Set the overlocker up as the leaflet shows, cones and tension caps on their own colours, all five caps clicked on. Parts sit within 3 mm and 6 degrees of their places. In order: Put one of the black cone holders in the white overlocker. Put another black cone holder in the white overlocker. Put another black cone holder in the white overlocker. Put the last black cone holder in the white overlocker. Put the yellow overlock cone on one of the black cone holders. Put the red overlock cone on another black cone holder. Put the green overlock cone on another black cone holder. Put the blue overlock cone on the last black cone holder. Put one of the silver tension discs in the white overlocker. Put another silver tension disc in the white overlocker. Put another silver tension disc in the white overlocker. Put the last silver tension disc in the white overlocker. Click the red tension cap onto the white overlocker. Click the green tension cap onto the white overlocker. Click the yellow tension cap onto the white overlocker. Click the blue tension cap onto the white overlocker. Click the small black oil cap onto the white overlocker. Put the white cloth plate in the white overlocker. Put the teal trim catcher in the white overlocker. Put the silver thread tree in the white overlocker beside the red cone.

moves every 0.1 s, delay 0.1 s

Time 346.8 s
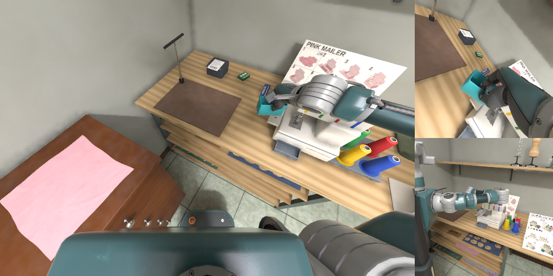C559 R565600346506599515501485599000t515541624i523554625m506553625r490543556l478542551e622544259 E500559

hold
R505504493501502500500
R513509485502506499500
R523513479502511499500
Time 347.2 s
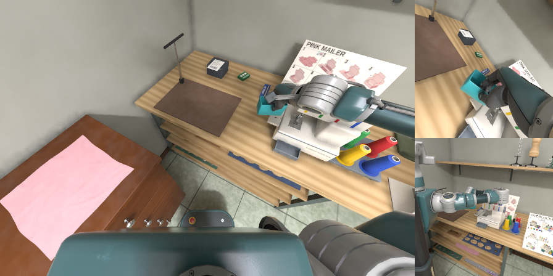C559 R566600346506599515502485599000t515541624i523554625m506553625r490543556l478542551e623545258 E500559

R529514477502514499500
R535513476502516499500
R539511475503515498500
R541510471503509498500
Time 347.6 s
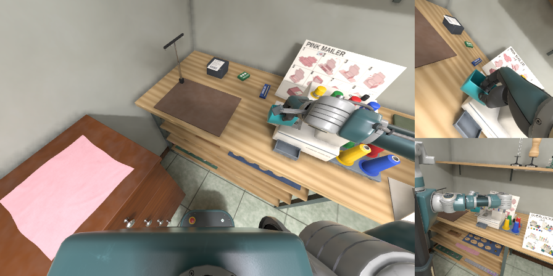C559 R578606337510598516520482596000t515541624i523554625m506553625r490543556l478542551e625550246 E500559

R540512467502504498500
R530517467502503498500e494517443
R518524471502504497500
R502528480502507498500e498500491
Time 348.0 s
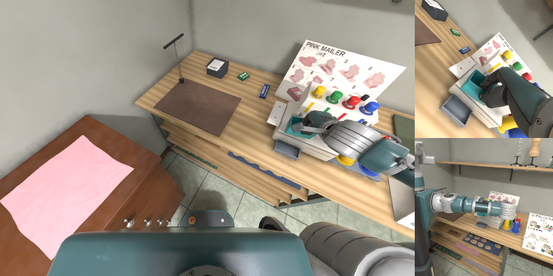C559 R594612325514597519529478593000t515541624i523554625m506553625r490543556l478542551e624557224 E500559

R492530488501511499500t501518493e504489520
R489527495501510499500e506488533
R490523498501508499500e504493532
R493517498e503496523
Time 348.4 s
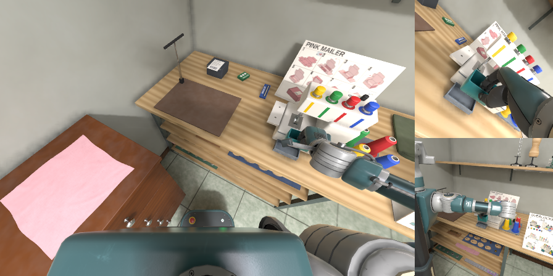C559 R594623319519596519540475588000t515540624i523554625m506553625r490543556l478542551e625555228 E500559

R496512498500502500500
hold
hold
hold
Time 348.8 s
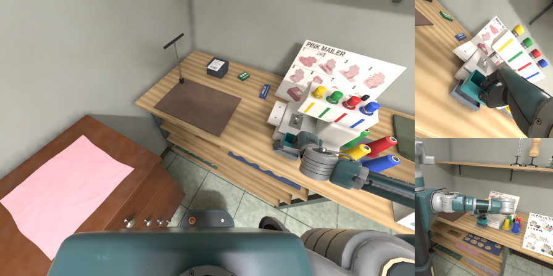C559 R592629318520596518543475587000t515540624i523554625m506553625r490543556l478542551e626554235 E500559

hold
R499500500
hold
R499500499
hold
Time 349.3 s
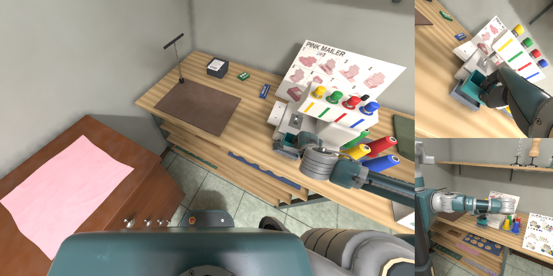C559 R592629318520596518543475587000t515540624i523554625m506553625r490543556l478542551e626554235 E500559

hold
R497503500500499497500
R496507500501499495500
R496508500
R498506500
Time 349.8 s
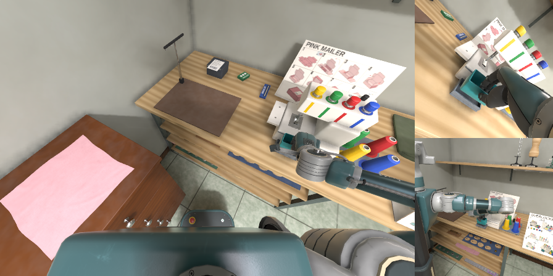C559 R592631318524595519541472587000t515540624i523554625m506553625r490543556l478542551e626554238 E500559

R498505499
R497505498500499500500
R496503498
R495501499
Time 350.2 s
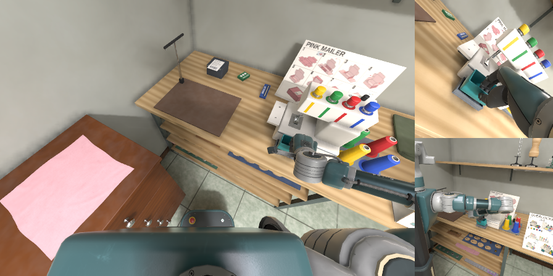C559 R591633318524595519541472587000t515540624i523554625m506553625r490543556l478542551e626554241 E500559

R495500499
R496501499
R499503500498500504500
R503504502495500508500
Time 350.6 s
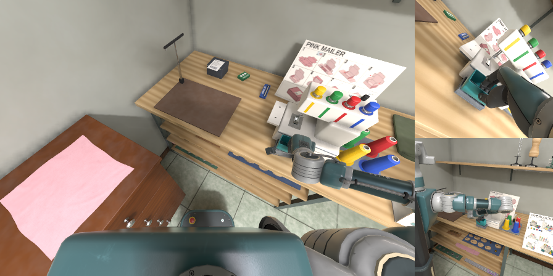C559 R590634318524595519540472587000t515540624i523554625m506552625r490543556l478542551e626554242 E500559

R506507504494499510500
R507509505494499510500
R505509505496500508500
R503506503
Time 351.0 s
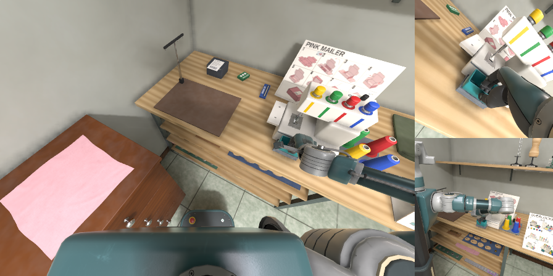C559 R592637319512599512543484589000t515540624i523553625m506552625r490543556l478542551e626554238 E500559

R501503501
hold
Ri499491497
hold
Rt501514495i499493497m499492496
Rt500505499i499498499m500497499
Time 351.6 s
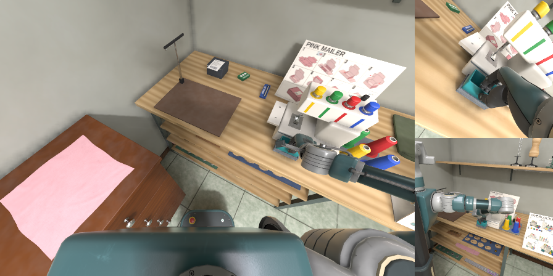C559 R593639320508599511544487589000t515540624i524553625m506553625r490543556l478542551e626554238 E500559

Rt500499500i499501500m500501500
Rt500499500i499501500m500501500
Rt500498500i500502500m500502500
Rt500498500i500502500m500502500
Rt500495500i500506500m500507500r500499501l500499501
Rt500494500i500506500m500508500r500499502l500500503
Rr500498506l500499504
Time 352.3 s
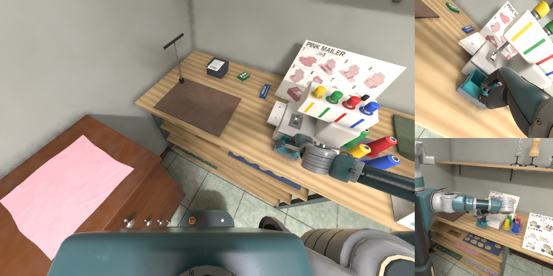C559 R593639320509599511544487589004t515537624i523556625m506555625r490543556l478542551e626554238 E500559

Ri501503500r500499504l501498506
R499497499r500497504
R499488499r500498503l500500502
R500476500r500499503l500500502
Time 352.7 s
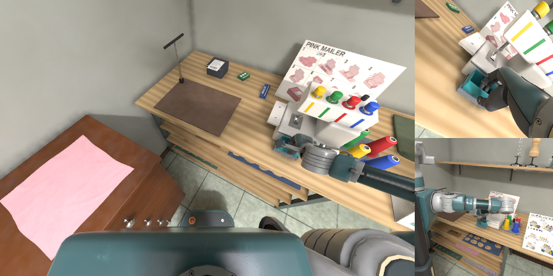C559 R593639320509599511544487589017t515531624i524562625m506563625r490540561l478540557e626554238 E500559

R501462503
R502451507r500500502l501499502
R503445511r500501501
R504445512r500501501
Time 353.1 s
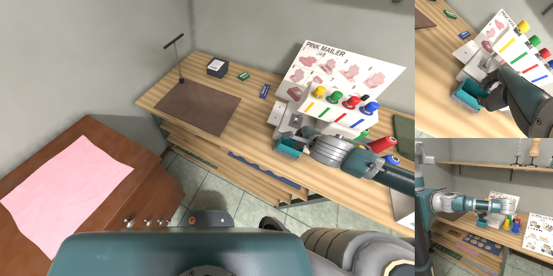C559 R594624322508599511544487589017t515531624i524563625m506563625r490539565l478540559e626553231 E500559

R504447512r500501501
R504449512499500499500
R503454511
R502460509
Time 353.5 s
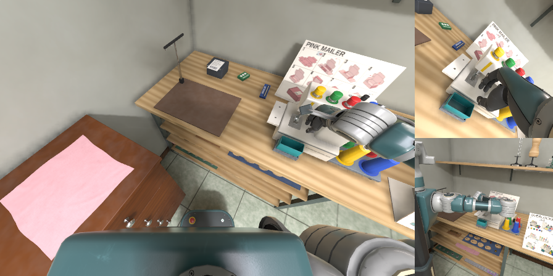C559 R596602327509599510544487589017t515531624i524563625m506563625r490540566l479539560e626553230 E500559

R501467507
R501473505
R501480504
R500487502
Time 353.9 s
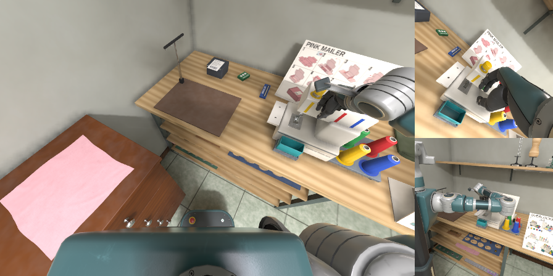C559 R597588331509599510543487589017t515531624i524563625m506563625r490540566l479539560e626552233 E500559

R500493501
R499497500
hold
hold
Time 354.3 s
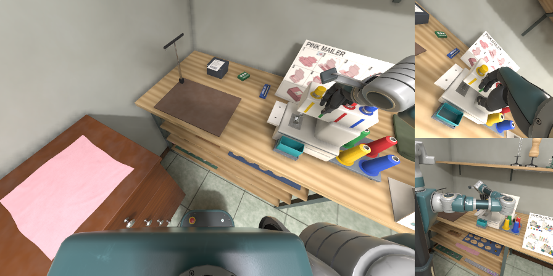C559 R597584332509599510543487589017t515531624i524563625m506563625r490540566l479539560e626551235 E500559

B500500501
B501499505
B502497513
B504495523
B506493532
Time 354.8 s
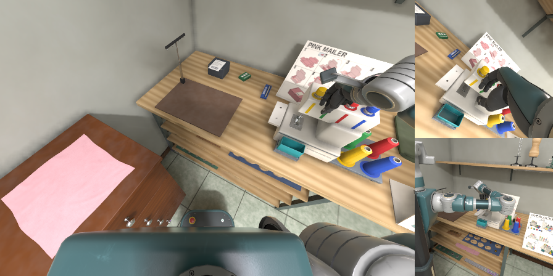C559 R597584332509599510543487589017t515531624i524563625m506563625r490540566l479539560e626551235 E500559

B508492541
B510490550
B511489558
B512488564
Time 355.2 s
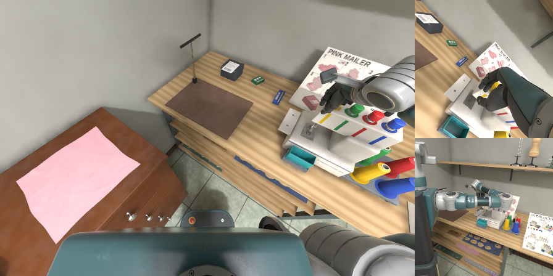C559 R597584332509599510544487589017t515531624i524563625m506563625r490540566l479539560e626551235 E500559

B514487569
B515486575
B515485579
B516485582
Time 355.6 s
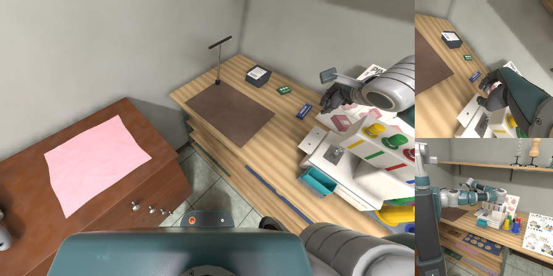C559 R597584332509599510543487589017t515531624i524563625m506563625r490540566l479539560e626551235 E500559

B516484584
B517484585
B516484585
B516485583
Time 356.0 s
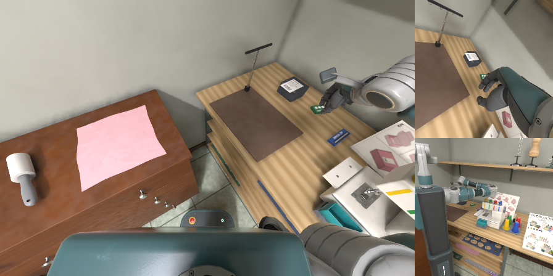C559 R597584332509599510543487589017t515531624i524563625m506563625r490540566l479539560e626551240 E500559

B516485581
B515485577
B514486573
B513487567
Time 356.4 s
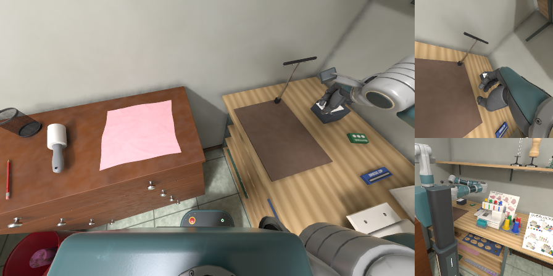C559 R597584332509599510543487589017t515531624i524563625m506563625r490540566l479539560e626551239 E500559

B512489561
B510490554
B508491546
B507492537
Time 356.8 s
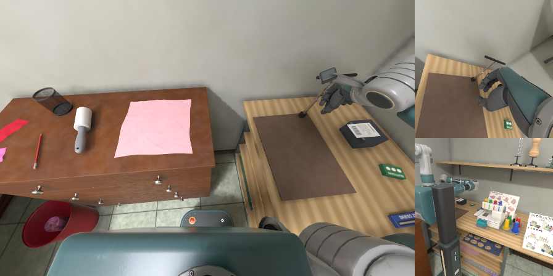C559 R597584332509599510543487589017t515531624i524563625m506563625r490540566l479539560e626551235 E500559

B505494528
B503497519
B502499509
hold
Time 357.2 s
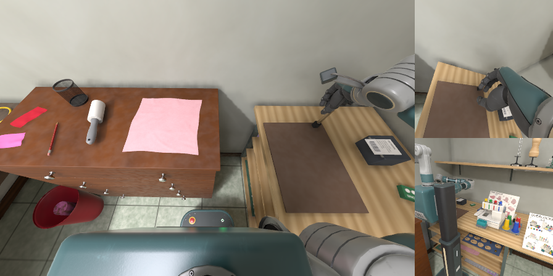C559 R597584332509599510544487589017t515531624i524563625m506563625r490540566l479539560e626551235 E500559

hold
hold
hold
hold
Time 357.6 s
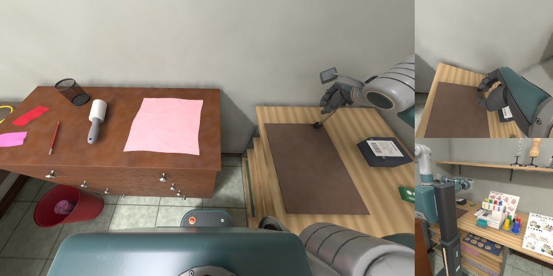C559 R597584332509599510543487589017t515531624i524563625m506563625r490540566l479539560e626551235 E500559

hold
R507497505500498500500t500496500i500504500m500504500
R516494511499496501500t500494500i500506500m500506500
R526491519498494502500m500505500
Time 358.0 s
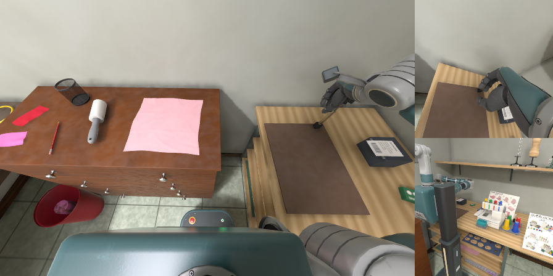C559 R599584334509599510542487590021t515529624i524565625m506565625r490540566l479539560e626551235 E500559

R533488525497493502500
R538486529497492502500
R540486530496491503500
R542489527496489502500
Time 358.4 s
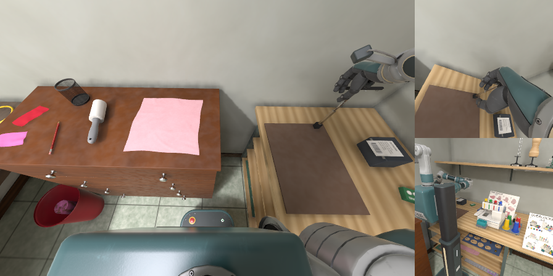C559 R613579344504600506532493594028t515525624i524569625m506569625r490540566l479539560e626550239 E500559

R544492524497488502500
R544495519498487501500
R541497516499487500500
R536499514499489500500
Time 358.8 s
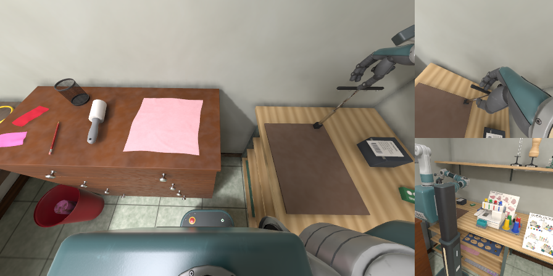C559 R629577353500600501518499598028t515525624i524569625m506569625r490540566l479539560e625548248 E500559

R531499512499491500500
R525501510500492499500
R519504507500493499500e495496518
R511506503e497496511
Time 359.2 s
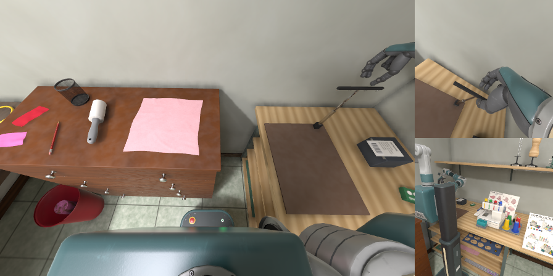C559 R643577359500600500503500600028t515525624i524569625m506569625r490540566l479539560e623546258 E500559

R505506501
R500505499
hold
hold
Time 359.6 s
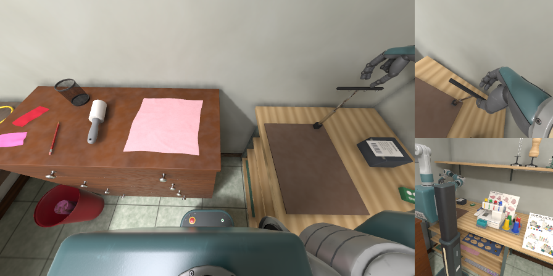C559 R647580360500600500500500600029t515525624i524569625m506569625r490540566l479539560e622546260 E500559

R498499499500499500500
hold
hold
R499499498
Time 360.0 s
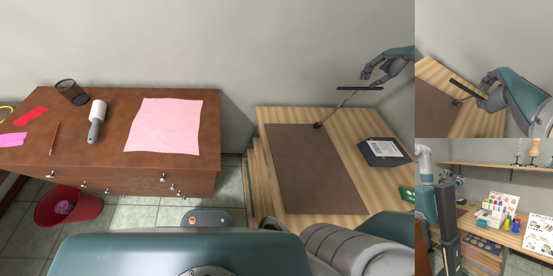C559 R647580360500600500499500600029t515525624i524569625m506569625r490540566l479539560e622546260 E500559

hold
hold
R499498497
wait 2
R498499499
hold
R497503500500501500500t500505500i500496500m500495500
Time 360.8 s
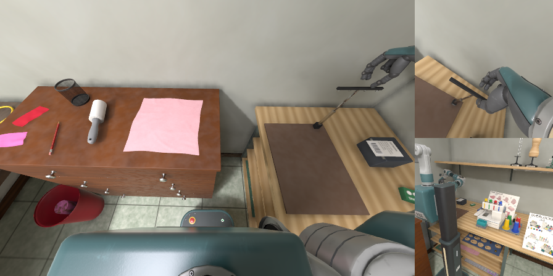C559 R647580360500600500499500600029t515525624i524569625m506569625r490540566l479539560e622546260 E500559

R497511502500502500500
R497516502t500505500i500496500m500495500
R498515501t500504500i500496500m500495500
R498510499t500504500i500496500m500495500
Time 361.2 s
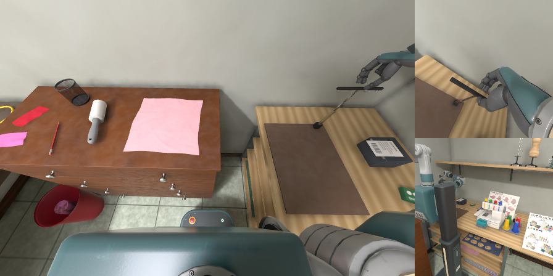C559 R646585361500600499501501600019t515530624i524565625m506563625r490540566l479539560e622547260 E500559

R498506499t500504500i500496500m500495500
Rt500504500i500496500m500494500
Rt500504500i500496500m500495500
Rt500501500i500495500m500499500
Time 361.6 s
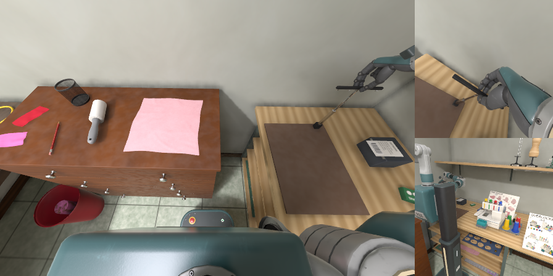C559 R646587361500600500501500600009t515535625i524559625m506557626r490540566l479539560e622548259 E500559

R499499498t500499500i500495500
Rt500505499i499499500m500497499
Rt501512496i499498498m500493497r500500498l500500498
Rt502519494i498496498m499491496r500500497
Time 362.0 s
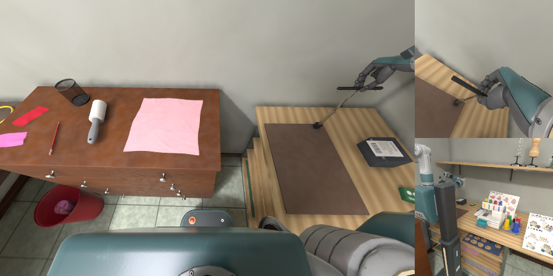C559 R646587361500600500501500600008t515534625i524557626m506556626r490540566l479539560e622548259 E500559

Rt502519493i499493497m499491496l501500497
R498499499t502517494r500500497
Ri499492497r500500497l501501497
Rm500490495
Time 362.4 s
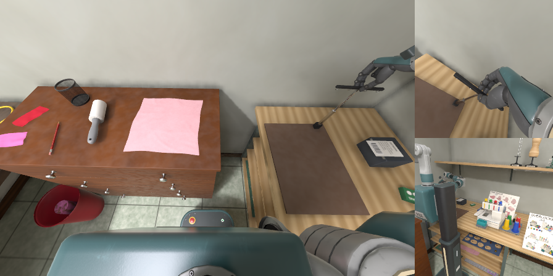C559 R646587361500600500501500600005t515537624i524558625m506556626r490540563l479539557e622548259 E500559

Rt501517494r500500497l500500498
Rl500500498
R498499499r500501497l500500498
hold
Rl500501498
hold
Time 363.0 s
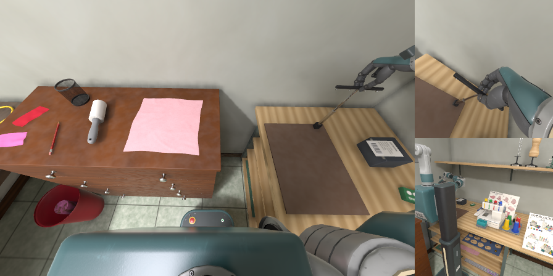C559 R646587361500600500501500600005t515536624i524557625m507556626r490541558l479540552e622548259 E500559

Rr499501499
R498497499
R498488498
R494478497500501500500r500501499l500501499
R479475491500502499500
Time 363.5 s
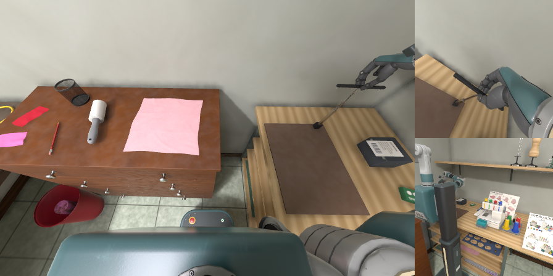C559 R646585361500600500501500600005t515536624i524557625m507556626r490542557l478541551e622547259 E500559

R463478485500503499500
R452486479500503500500
R448493478500504500500
R447497477500504500500
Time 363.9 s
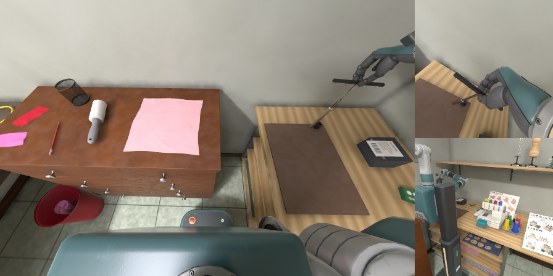C559 R631577355501600500505500600005t515536624i524557625m507556626r490542556l478542551e624547252 E500559

R447497477500503501500
R449492476500502501500
R451486474
R456475473
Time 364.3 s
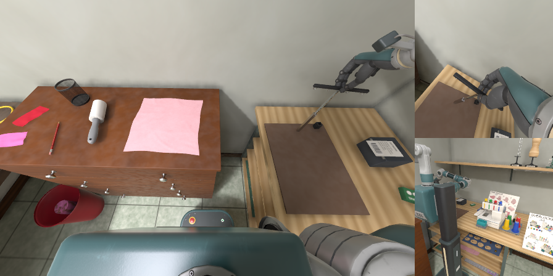C559 R610575346500600500510500600005t515536624i524557625m507556626r490542556l478542551e625549244 E500559

R462468472499498500500
R466463473499497500500
R466461473499496500500
R466462475
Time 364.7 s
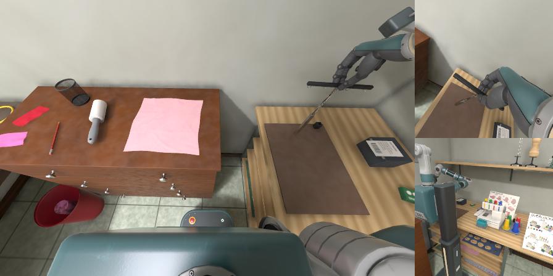C559 R594562335501600500507500600005t515536624i524557625m507556626r490542556l478542551e625548242 E500559

R467465477500497501500
R470469480
R474473483499498500500
R478478486499498500500e498490508
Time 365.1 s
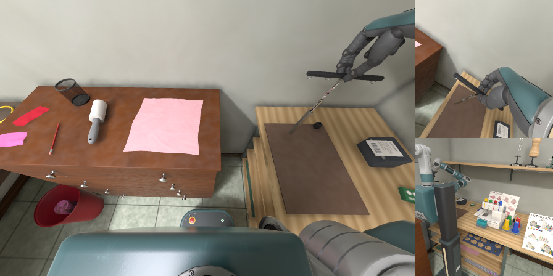C559 R582549326500600500504500600005t515536624i524557625m507556626r490542556l478542551e625545247 E500559

R482482488
R486485490500498500500
R490490493
R494494496
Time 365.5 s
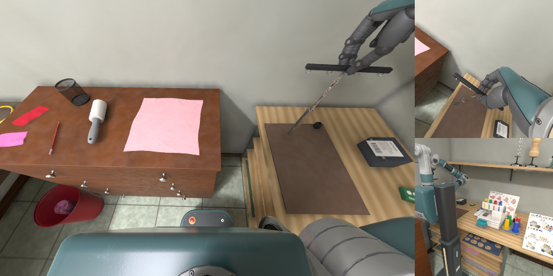C559 R575541321501600500501500600005t515536624i524557625m507556626r490542556l478542551e624541251 E500559

hold
hold
hold
B499500498
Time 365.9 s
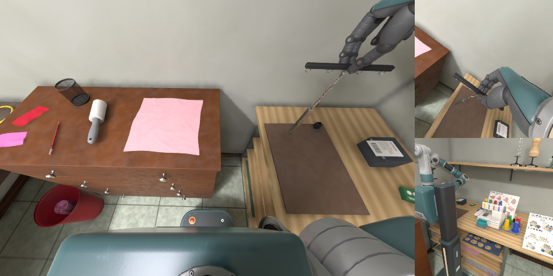C559 R574541321500600500501500600005t515536624i524557625m507556626r490542556l478542551e624540252 E500559

B495500492
B490500482
R499499497 B484500472
B479501462
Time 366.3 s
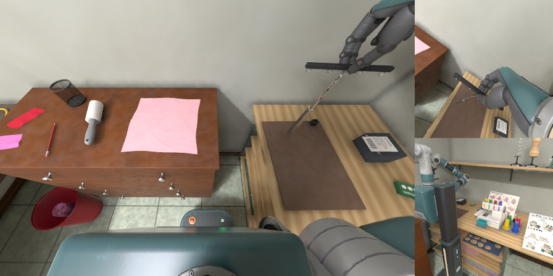C559 R575541321501600499501501600005t515536624i524557625m507556626r490542556l478542551e624540253 E500559

B474501454
B469501446
B465501440
B462502433
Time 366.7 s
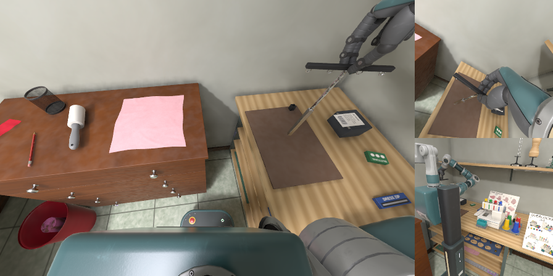C559 R574541321500600500501500600005t515536624i524557625m507556626r490542556l478542551e624540251 E500559

B459502427
B457503422
B455503420
B453503417
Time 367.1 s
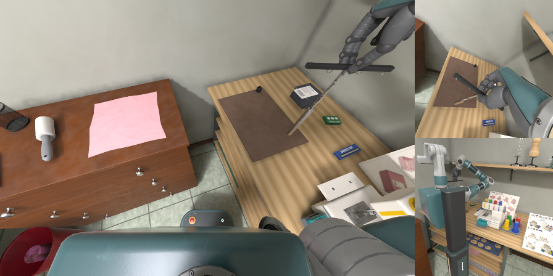C559 R574541321500600500501500600005t515536624i524557625m507556626r490542556l478542551e622540258 E500559

B452503416
Ri499494498r500501500 B452504415
B453504416
B454503418
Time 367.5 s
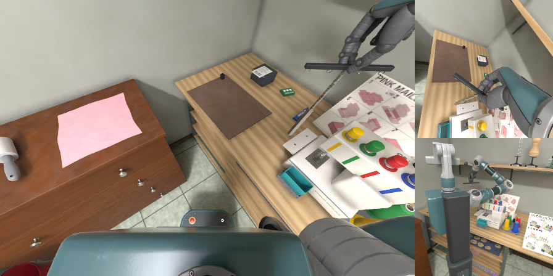C559 R574541321500600500501500600005t515536624i524557625m507556626r490543556l478542551e622540258 E500559

B456502422
B458502426
B461502431
B465502437
